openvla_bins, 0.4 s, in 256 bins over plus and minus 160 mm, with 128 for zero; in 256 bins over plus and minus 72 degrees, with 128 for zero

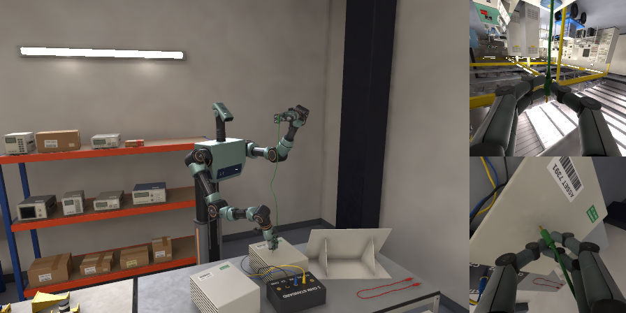R 211 476 1485, 33 82 46, 29 -56 78, 0, tips 0 -9 144, 12 12 147, -12 -2 142. L 222 -182 1374, -61 26 -75, 79 10 -61, 5, tips 0 11 145, 12 -11 146, -12 -11 146. Base. Camera 939, -2 -98 -19

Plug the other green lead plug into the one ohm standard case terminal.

128 112 125 128 128 128 0 128 128 128 128 128 128 128 128 128 128 128 128 128 128 128 0 128 128 128 128 128 128 128 128 128 128 128 128
